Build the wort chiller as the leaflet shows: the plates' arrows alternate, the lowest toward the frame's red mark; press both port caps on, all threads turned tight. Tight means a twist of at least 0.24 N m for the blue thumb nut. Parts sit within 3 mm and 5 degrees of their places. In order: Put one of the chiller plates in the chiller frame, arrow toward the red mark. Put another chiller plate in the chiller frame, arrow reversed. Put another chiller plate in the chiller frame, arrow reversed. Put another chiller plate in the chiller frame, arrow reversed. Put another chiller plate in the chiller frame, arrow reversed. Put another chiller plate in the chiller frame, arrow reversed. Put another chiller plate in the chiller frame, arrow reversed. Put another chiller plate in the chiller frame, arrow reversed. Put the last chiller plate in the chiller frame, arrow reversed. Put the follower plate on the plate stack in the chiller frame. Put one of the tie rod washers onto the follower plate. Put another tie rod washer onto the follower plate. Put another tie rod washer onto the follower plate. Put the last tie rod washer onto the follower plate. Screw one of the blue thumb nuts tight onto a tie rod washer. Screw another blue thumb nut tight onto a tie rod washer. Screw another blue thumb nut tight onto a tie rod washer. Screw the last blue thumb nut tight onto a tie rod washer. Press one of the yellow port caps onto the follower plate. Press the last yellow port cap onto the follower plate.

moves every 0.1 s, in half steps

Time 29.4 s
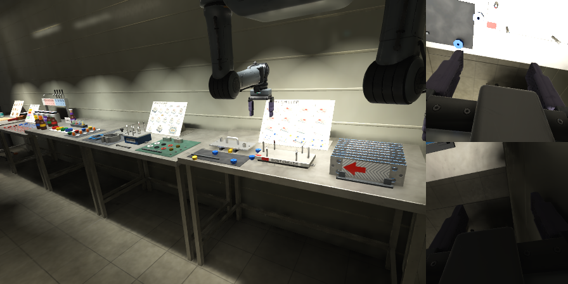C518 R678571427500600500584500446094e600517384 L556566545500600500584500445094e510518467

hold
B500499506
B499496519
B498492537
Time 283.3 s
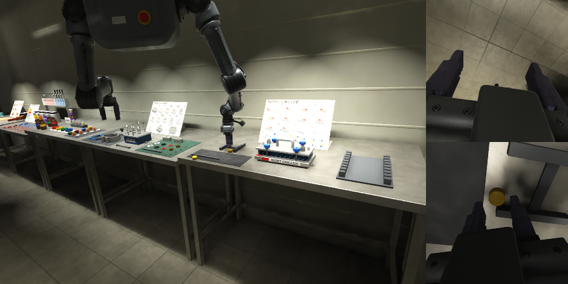C518 R515618590500600500523500597038e521519516 L341566597500600500595500468094e362524511

R502506498
R502512498
R502526500
R502538500502500500500
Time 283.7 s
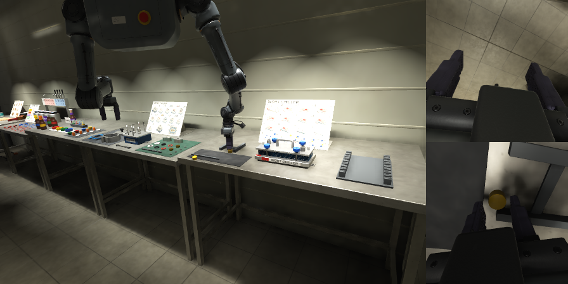C518 R516622590500600500523500597038e521519518 L341566597500600500595500468094e362524511

R502534500
R500524498
R500512502
hold
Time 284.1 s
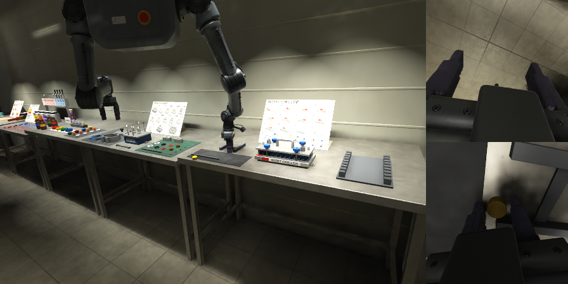C518 R516627590500600501523499597038e521519520 L341566597500600500595500468094e362524511

hold
R500500498500500500462
hold
hold
hold
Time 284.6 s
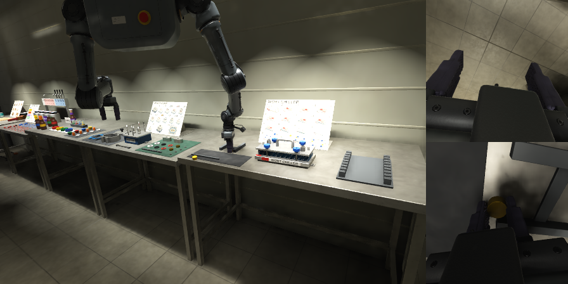C518 R516627590500600501523499597027e521519520 L341566597500600500595500468094e362524511

hold
hold
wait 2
R500486500e495502491
R500468500
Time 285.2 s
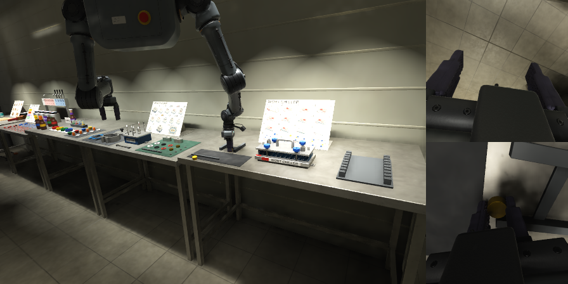C518 R516626590500600501523499597027e521519519 L341566597500600500595500468094e362524511

R506448495500498500500
R515430490500496500500
R538414480500490500500
R559408467498484500500
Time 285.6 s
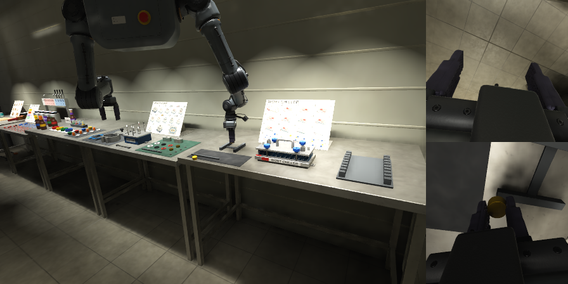C518 R522608587500600501517499598027e523518511 L340566597500600500595500468094e362524511

R578412457498480500500
R587422450498478500500e533482468
R596444445498476500500e543472467
R598470445498476500500e550464464
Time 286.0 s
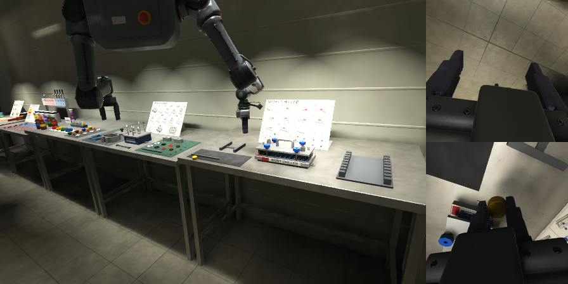C518 R541594576500600501500499600027e530513503 L341566597500600500595500468094e362524511

R600488444500474498500e554458462
R598498443500474498500e548458462
R591500450500476498500e541460469
R580500457500480498500e534466478
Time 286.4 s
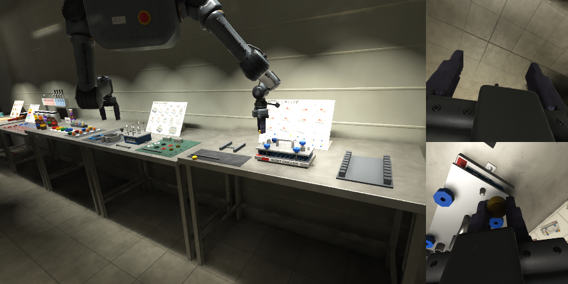C518 R562593564501600501482500598027e541504495 L341566597500600500595500468094e362524511

R557500469500486500500e523476485
R534500480500492500500
R515500492
hold
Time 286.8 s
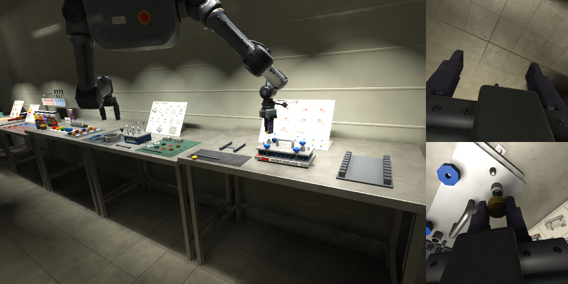C518 R569593561501600501477500597027e545500493 L341566597500600500595500468094e362524511

hold
R500508500
R500518500
R500534500
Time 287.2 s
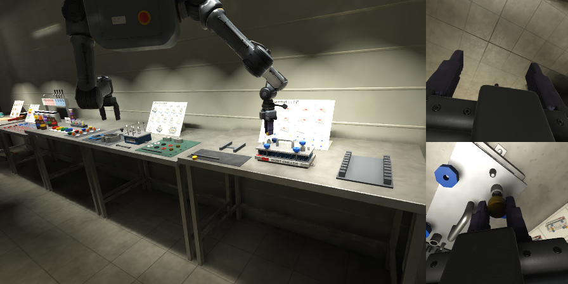C518 R569596561501600501477500597027e544501494 L341566597500600500595500468094e362524511

R500544500
R500540500
R500530500
R500522500
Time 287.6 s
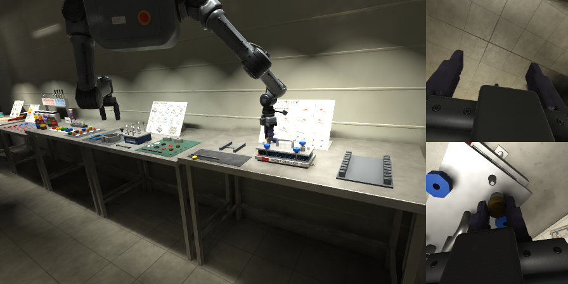C518 R569604561501600501477500597027e543503496 L341566597500600500595500468094e362524511

R500520500
R500516500
R500514500
R500516500500500498500
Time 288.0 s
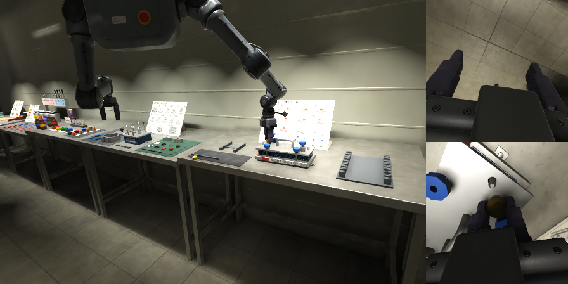C518 R569605561501600500477500597027e543503497 L341566597500600500595500468094e362524511

hold
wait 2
R500508500500500500500
R500504500
R500500500
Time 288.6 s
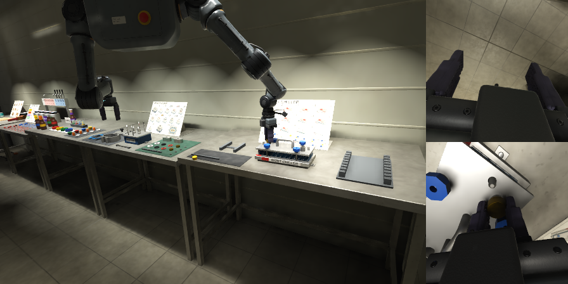C518 R569605561501600500476500597027e543503497 L341566597500600500595500468094e362524511

R500496500
hold
hold
R500496500500500500511
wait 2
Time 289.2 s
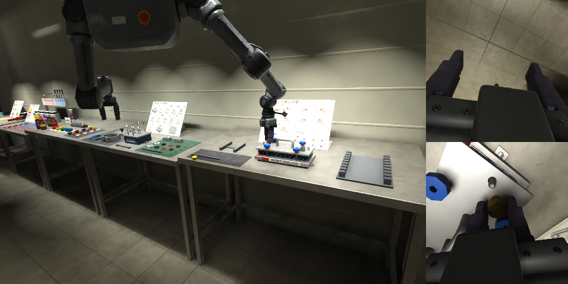C518 R569605561502600500476500597037e543503497 L341566597500600500595500468094e362524511

hold
hold
hold
R498490500
R494474501500498500500e497498490
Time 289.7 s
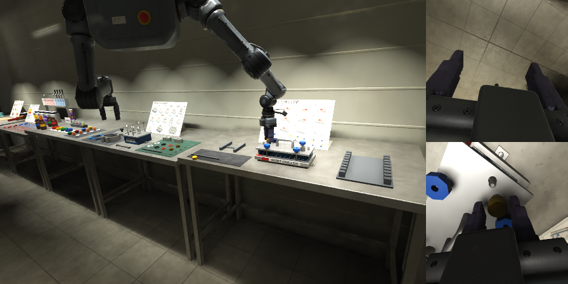C518 R569605561502600500476500597038e543503496 L341566597500600500595500468094e362524511

R478470502500496500500
R450480504500492498500
R420490505500484498500
R394496508500480498500e471514475
